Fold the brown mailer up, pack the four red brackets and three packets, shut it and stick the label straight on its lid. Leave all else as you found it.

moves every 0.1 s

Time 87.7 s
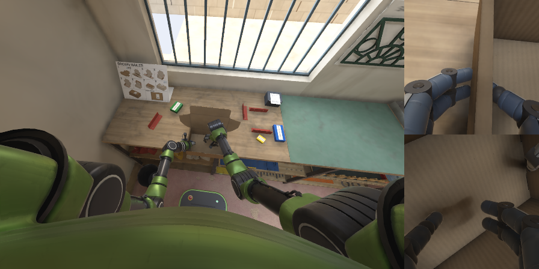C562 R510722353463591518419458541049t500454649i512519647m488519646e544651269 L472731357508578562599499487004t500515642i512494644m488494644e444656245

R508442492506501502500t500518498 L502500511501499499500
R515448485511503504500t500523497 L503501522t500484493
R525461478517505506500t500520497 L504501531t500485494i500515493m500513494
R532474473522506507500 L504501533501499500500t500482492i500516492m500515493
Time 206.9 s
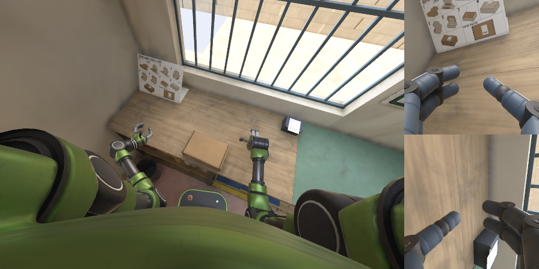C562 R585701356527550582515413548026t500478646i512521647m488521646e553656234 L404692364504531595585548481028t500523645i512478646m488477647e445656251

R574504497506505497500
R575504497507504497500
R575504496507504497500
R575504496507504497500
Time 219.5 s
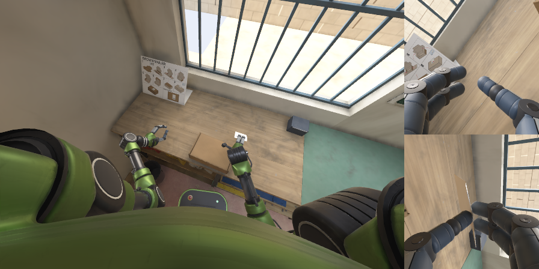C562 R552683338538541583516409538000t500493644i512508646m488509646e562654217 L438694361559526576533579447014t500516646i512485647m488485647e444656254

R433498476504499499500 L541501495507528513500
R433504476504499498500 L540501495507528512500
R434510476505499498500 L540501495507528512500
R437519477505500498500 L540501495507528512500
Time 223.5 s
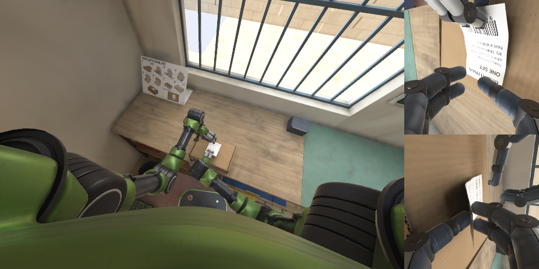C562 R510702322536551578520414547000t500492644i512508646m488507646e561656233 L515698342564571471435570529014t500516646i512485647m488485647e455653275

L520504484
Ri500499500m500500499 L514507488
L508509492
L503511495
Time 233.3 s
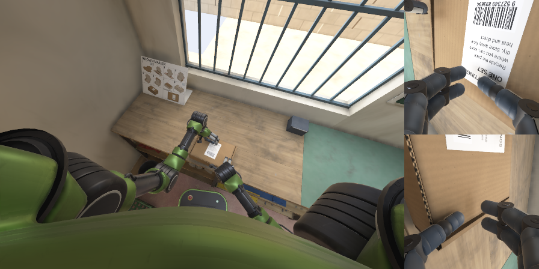C562 R535706309530569566528428563020t500482644i512519646m488519647e572651213 L518705344564571471435570529014t500516646i512485647m488485646e456653277

R500502500t500475505 L497499500
R500492500 L497487500
R500483500500500500500t500475504 L489476500502498500500
R500474499502500502500 L476468500505494499500t500512502
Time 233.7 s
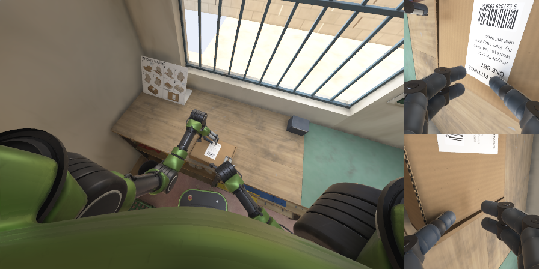C562 R535702308530569566528428563035t500467649i512519646m488519647e572651212 L516700343564572473435570529031t500533649i512485647m488485646e456653275

R500468498507501505500t500486501 L460465499510490498500t500497499
R500464497512501510500t500503499 L448466498514486497500t500485497
R500469497513501510500t500518497 L440469497517484496500t500484497
R500481498509501507500t500520497 L436471498518483496500t500488498
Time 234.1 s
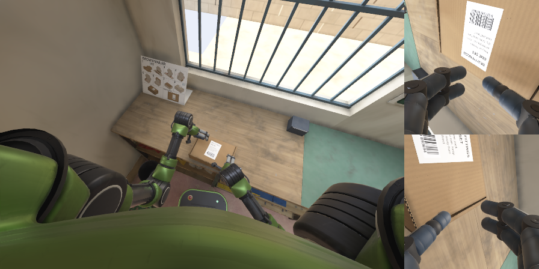C562 R535691308524564573536424554033t500470648i512519646m488519647e576648206 L499689344570572496432567530018t500520646i512485647m488485646e448656263

Rt500514497 L435472499518483496500
L435473501518483496500
Rt500503499 L447478500515486496500
L468486499
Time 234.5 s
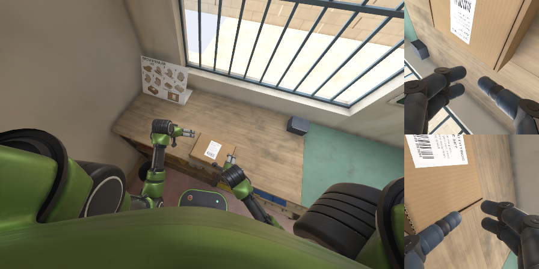C562 R535690308523563574538424553023t500479645i512519646m488519647e577647205 L479680344571567522430565530014t500516646i512485647m488485646e444656246

L487494499504496499500
hold
hold
hold
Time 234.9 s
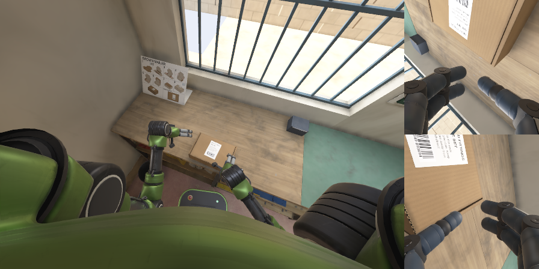C562 R535690308523563574537424553022t500480645i512519646m488519647e577647205 L477679345571566525430565530014t500516646i512485647m488485646e444656243

hold
hold
R499500498
hold
R500500498
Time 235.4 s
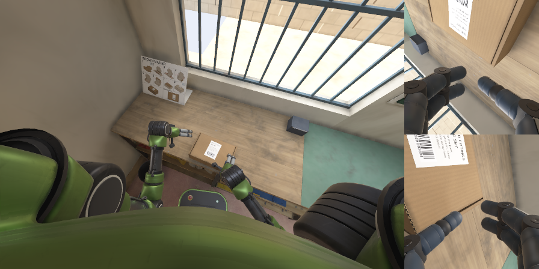C562 R535690308523563574537424553022t500480645i512519646m488519647e578647205 L477679345571566525430565530014t500516646i512485647m488485646e444656243

hold
hold
hold
hold
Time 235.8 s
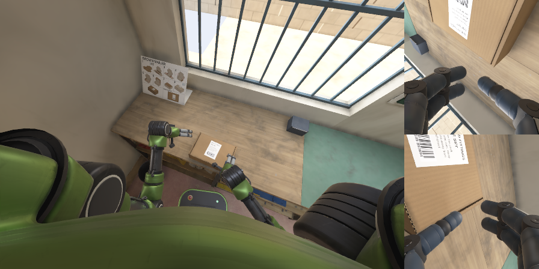C562 R535690308523563574537424553022t500480645i512519646m488519647e578647205 L477679345571566525430565530014t500516646i512485647m488485646e444656243

hold
hold
hold
hold
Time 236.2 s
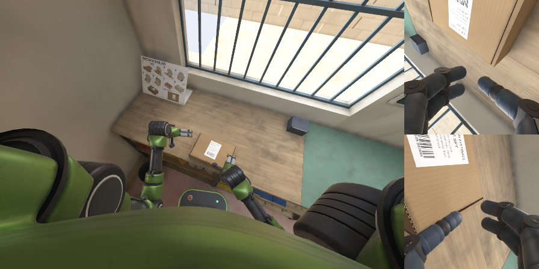C562 R535690308523563574537424553022t500480645i512519646m488519647e578647205 L477679345571566525430565530014t500516646i512485647m488485646e444656243

done
